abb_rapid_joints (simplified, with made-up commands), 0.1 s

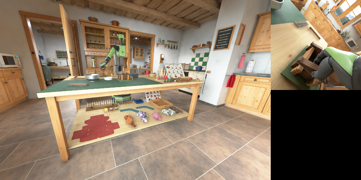R joints 17 39 71 -102 79, 389 -553 880, -21 6 -97, -19 -98 -2, 15, tips 14 31 124, 23 60 125, 6 61 125, -10 43 56. Torso joints 780. Base. Camera 2112 -1033 988, -79 55 -27, 57 82 2
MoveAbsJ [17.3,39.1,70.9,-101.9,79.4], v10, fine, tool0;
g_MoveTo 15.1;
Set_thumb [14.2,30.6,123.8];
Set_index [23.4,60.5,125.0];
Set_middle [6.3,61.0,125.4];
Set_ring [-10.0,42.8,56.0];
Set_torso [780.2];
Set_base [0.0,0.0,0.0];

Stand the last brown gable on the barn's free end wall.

MoveAbsJ [17.9,38.9,69.8,-102.0,79.8], v50, fine, tool0;
g_MoveTo 0.4;
Set_thumb [16.1,46.7,119.5];
Set_index [22.6,52.6,123.1];
Set_middle [5.4,53.0,122.2];
Set_ring [-10.0,42.0,56.5];
